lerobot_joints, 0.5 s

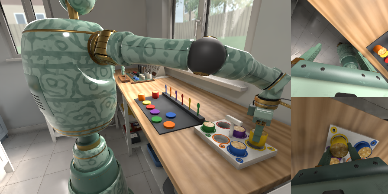R joints 68 85 -84 62 122 -82 -92, 343 -690 72, 1 0 -100, -100 -1 -1, 49. L joints 77 52 -66 104 126 -126 93, 469 279 188, 0 0 -100, 0 -100 0, 110. Torso joints 371. Base. Camera -270 -686 419, 69 63 -36, 66 -75 -4
{"right_j1.pos": 67.9, "right_j2.pos": 84.7, "right_j3.pos": -84.4, "right_j4.pos": 61.5, "right_j5.pos": 122.4, "right_j6.pos": -81.9, "right_j7.pos": -92.2, "right_grip.pos": 45, "left_j1.pos": 77.0, "left_j2.pos": 52.1, "left_j3.pos": -66.4, "left_j4.pos": 103.8, "left_j5.pos": 125.7, "left_j6.pos": -126.2, "left_j7.pos": 93.1, "left_grip.pos": 100, "t1.pos": 371.1, "forward.pos": 0.0, "left.pos": 0.0, "turn_left.pos": 0.0}

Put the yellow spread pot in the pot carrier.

{"right_j1.pos": 64.9, "right_j2.pos": 82.5, "right_j3.pos": -85.4, "right_j4.pos": 58.8, "right_j5.pos": 122.8, "right_j6.pos": -77.5, "right_j7.pos": -95.0, "right_grip.pos": 43, "left_j1.pos": 77.0, "left_j2.pos": 52.2, "left_j3.pos": -66.4, "left_j4.pos": 103.8, "left_j5.pos": 125.7, "left_j6.pos": -126.2, "left_j7.pos": 93.1, "left_grip.pos": 100, "t1.pos": 371.1, "forward.pos": 0.0, "left.pos": 0.0, "turn_left.pos": 0.0}
